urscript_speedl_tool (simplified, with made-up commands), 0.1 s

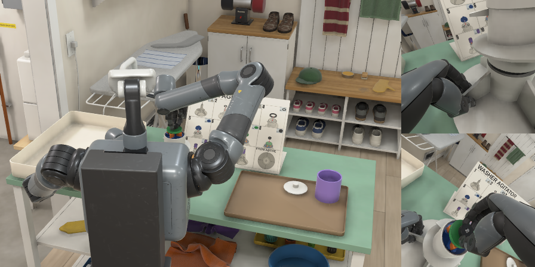R -93 906 1802, 0 100 1, 38 0 92, 20, tips 16 29 122, 25 66 124, 6 65 124, -14 43 56. L -169 1122 1836, 43 88 -19, -41 0 -91, 0, tips 17 -38 123, 24 -54 124, 6 -54 124, -13 -54 120. Base. Camera 1161, 0 46 89, 100 -1 0

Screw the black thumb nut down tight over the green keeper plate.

right: speedl(in_tool([-0.001, 0.007, 0.002, 0.02, -0.05, 2.00]), a=5)
right: rq_move(242)
right: set_thumb([-0.001, 0.019, -0.010])
right: set_index([0.000, -0.020, -0.002])
right: set_middle([0.000, 0.000, 0.000])
right: set_ring([0.000, 0.000, 0.000])
left: speedl(in_tool([0.000, 0.000, 0.000, 0.00, 0.00, 0.00]), a=5)
left: rq_move(255)
left: set_thumb([0.000, 0.000, 0.000])
left: set_index([0.000, 0.000, 0.000])
left: set_middle([0.000, 0.000, 0.000])
left: set_ring([0.000, 0.000, 0.000])
set_base([0.000, 0.000, 0.00])
